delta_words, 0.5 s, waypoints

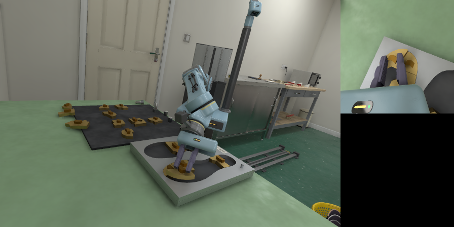R 71 273 438, -27 65 -71, -93 2 38, 21. Camera 336, 5 31 95, 99 -17 0

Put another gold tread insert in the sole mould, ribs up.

R down 11 tipaway 0 close 21
